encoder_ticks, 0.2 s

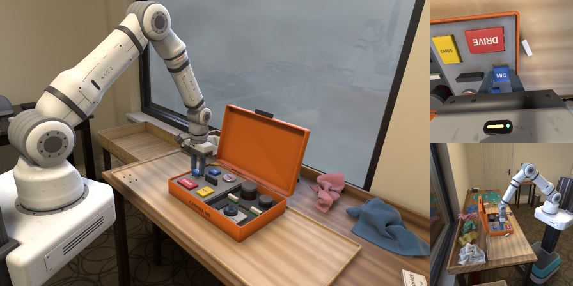R joints 20 45 106 0 28 5, 551 -176 87, 0 0 -100, 41 91 0, 35. Torso joints 573. Camera -399 -601 645, 86 33 -39, 37 -93 5
2272,2564,3255,2045,2372,2103,35,573

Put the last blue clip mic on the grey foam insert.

2272,2570,3254,2045,2367,2103,25,573
